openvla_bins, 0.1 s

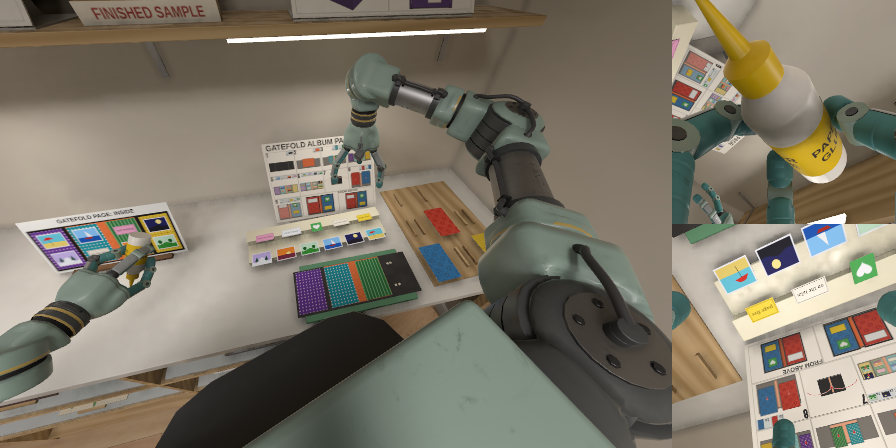R 63 -145 646, -1 65 76, -79 -47 40, 126, tips 0 -71 146, 61 35 147, -61 35 147. L -429 67 498, 6 -53 85, -96 -27 -10, 34, tips 0 35 147, 19 -9 145, -15 -12 144. Base. Head -29 49. Camera 685, 0 -66 -75

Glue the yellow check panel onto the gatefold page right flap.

137 121 138 128 135 151 234 128 128 128 128 128 128 128 128 128 128 128 128 128 128 128 34 128 128 128 128 128 128 128 128 128 128 128 128 128 128
